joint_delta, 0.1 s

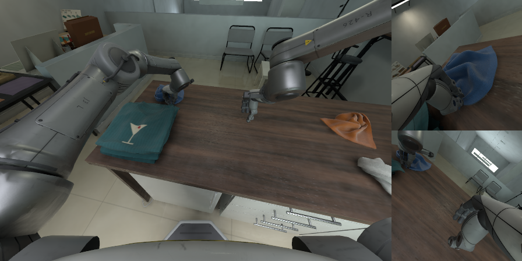R joints 131 64 -135 122 -112 41 -86, 552 -219 1003, 0 0 -100, 100 -5 0, 42, tips 14 22 134, 25 79 136, 7 80 136, -11 80 132. L joints 97 20 -126 41 -88 61 -84, 827 154 868, 6 6 -100, -65 -75 -8, 0, tips 17 -38 134, 25 -50 135, 5 -51 135, -11 -51 132. Torso joints 682. Base. Head 0 49. Camera 133 -2 1378, 66 0 -75, 0 -100 0

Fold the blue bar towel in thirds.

R500500500499501500499501t500500500m500500500r500500500 L502500501498501503496500t505459479i493521488m500512493r500499500 B500500500 E500500
